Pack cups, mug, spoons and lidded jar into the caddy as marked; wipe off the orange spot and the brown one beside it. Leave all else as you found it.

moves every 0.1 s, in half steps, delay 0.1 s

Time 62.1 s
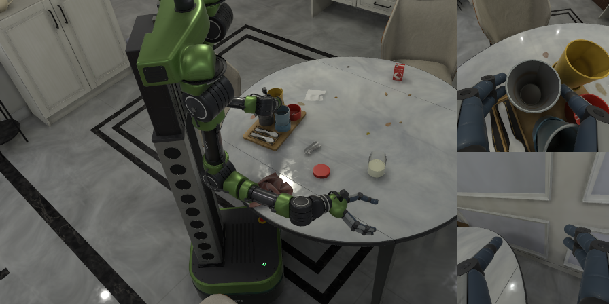C545 R573799453591526469468500405100t500441645i512558646m488558646e448788506 L497833644473570566592500539083t500550645i512451647m488451647e415776624

hold
R503510521499496498500t500502500i500498500m500498500 L498476501
R506520545499492498500t500507501i500494501m500494501 L498452501t500504500i500496500m500496500
R511536578498486496500t500503500i500498500m500498500 L499428498497500499500
R516546601500482496500t500507501i500494501m500494501 L502422495495498498500i500497500m500497500
R518554616500480496500t500498500i500501500m500501500 L515434473488496495500
R519558622500478496500 L533454448481494490500
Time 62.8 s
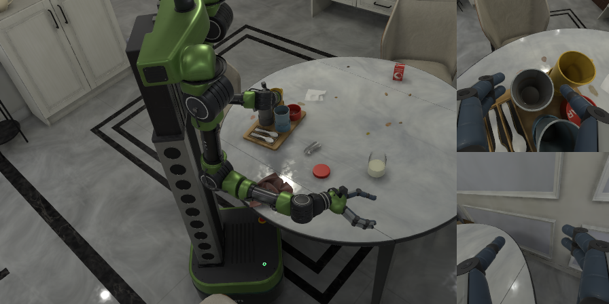C545 R575804463594524474473500404091t500446646i512554647m488554647e446788507 L497824643473571565592500539089t500554646i512447647m488447647e414775624

R521560625500478496500 L552478417475492488500
R521560625499478494500 L566492396474490487500
R521560625499476494500 L573504383474490487500
R521560625499476494500 L574510377474490487500
R520558624500476496500 L572516377474492487500
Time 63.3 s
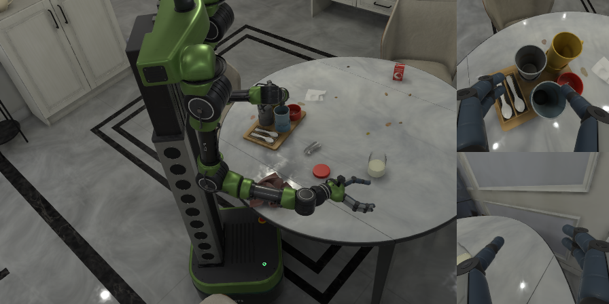C545 R580815489597520488488500401094t500444646i512555647m488555647e443787505 L507818627476582552590499544090t500554645i512447647m488447647e427781626

R521558625502476495500 L572522377475490488500
R519556626502476495500 L571528379475492488500
R519558626502476495500 L571532379475490488500
R521558625500478496500 L569534380475492488500
R520558624500478496500 L569536380477490487500
